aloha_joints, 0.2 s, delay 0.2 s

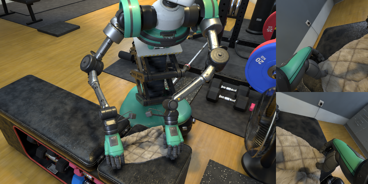R joints 32 44 -18 88 39 -47 15, 605 -344 476, -1 7 -100, 100 0 -1, 36, tips 15 16 125, 21 66 126, 4 67 125, -12 69 121, -28 68 109. L joints 85 -2 -99 61 29 -59 88, 607 -126 476, -2 -8 -100, -100 0 2, 37, tips 14 -18 125, 21 -67 125, 4 -74 125, -12 -67 121, -28 -67 109. Torso joints 57. Camera 1169 -402 1268, -78 19 -59, 23 97 1
[1.487, -0.042, -1.735, 1.062, 0.509, -1.022, 1.542, 0.39, 0.014, -0.018, 0.125, 0.021, -0.067, 0.125, 0.004, -0.074, 0.125, -0.012, -0.067, 0.121, -0.028, -0.067, 0.109, 0.555, 0.759, -0.310, 1.532, 0.683, -0.829, 0.258, 0.37, 0.015, 0.016, 0.125, 0.021, 0.066, 0.126, 0.004, 0.067, 0.125, -0.012, 0.069, 0.121, -0.028, 0.068, 0.109, 0.057]

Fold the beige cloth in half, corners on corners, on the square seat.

[1.483, -0.044, -1.734, 1.054, 0.514, -1.018, 1.539, 0.22, 0.015, -0.028, 0.124, 0.021, -0.059, 0.125, 0.004, -0.067, 0.125, -0.012, -0.059, 0.121, -0.028, -0.059, 0.109, 0.554, 0.756, -0.311, 1.525, 0.680, -0.817, 0.255, 0.27, 0.015, 0.018, 0.125, 0.021, 0.056, 0.126, 0.004, 0.059, 0.125, -0.012, 0.063, 0.121, -0.027, 0.061, 0.109, 0.057]
